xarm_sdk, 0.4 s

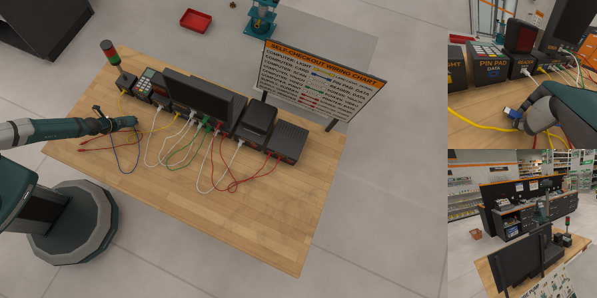R 363 609 866, -22 34 -91, 84 54 0, 2, tips 13 34 124, 16 58 126, 7 44 66. Base. Camera 1019 255 2088, -15 31 -94, 91 42 0
arm.set_servo_cartesian([362.8, 608.6, 865.8, 179.7, -23.8, 122.9])
arm.set_gripper_position(18)
arm.move_thumb(13.3, 33.7, 124.4)
arm.move_index(15.7, 58.0, 126.2)
arm.move_middle(6.7, 43.6, 66.3)
base.move(0.0, 0.0, 0.0)

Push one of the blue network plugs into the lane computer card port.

arm.set_servo_cartesian([361.9, 607.0, 860.7, 179.8, -37.8, 111.7])
arm.set_gripper_position(0)
arm.move_thumb(16.3, 46.9, 120.7)
arm.move_index(17.7, 44.3, 121.5)
arm.move_middle(6.7, 44.7, 62.7)
base.move(-0.2, 0.0, 0.0)
